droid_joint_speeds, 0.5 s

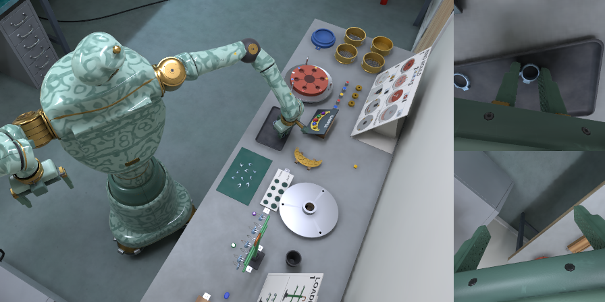R joints 130 59 -80 121 -113 147 -169, 321 -258 449, 0 0 -100, 0 100 0, 110. L joints 66 91 -101 78 116 -64 -169, 266 647 19, -9 1 -100, 15 -99 -2, 25. Torso joints 347. Base. Camera 969 -59 1454, -45 26 -86, 50 87 1

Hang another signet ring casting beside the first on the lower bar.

[0.00, 0.00, 0.00, 0.00, 0.00, 0.00, 0.00, 0.00, 0.08, 0.15, 0.15, 0.16, 0.00, -0.26, 0.13, 1.00, 0.000, 0.000, 0.000, 0.000]
